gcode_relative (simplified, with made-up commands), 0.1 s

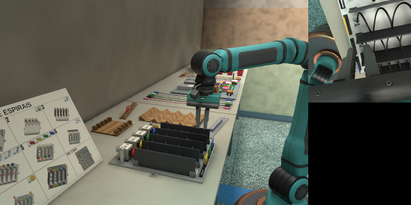R 496 257 997, 0 0 -100, 98 -19 0, 16. Base. Camera 543 1214 1348, 13 -95 -27, -99 -14 2

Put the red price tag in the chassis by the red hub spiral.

G91 G1 X14.1 Y-18.0 Z7.9 A0.1 B0.0 C0.5 S15.8
